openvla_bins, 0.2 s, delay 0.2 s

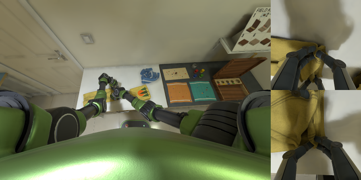R -206 94 1009, 0 30 95, 97 -21 7, 0, tips 0 -12 143, 12 3 146, -12 5 146. L -237 -16 1056, -3 49 87, 97 -18 14, 0, tips 0 8 145, 12 -8 146, -12 -6 147. Base. Head 0 66. Camera 1760, 0 -41 -91

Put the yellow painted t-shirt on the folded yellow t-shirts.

128 124 119 128 128 128 1 128 128 128 128 128 128 128 128 128 128 124 119 128 128 128 0 128 128 128 128 128 128 128 128 128 128 128 128 128 128
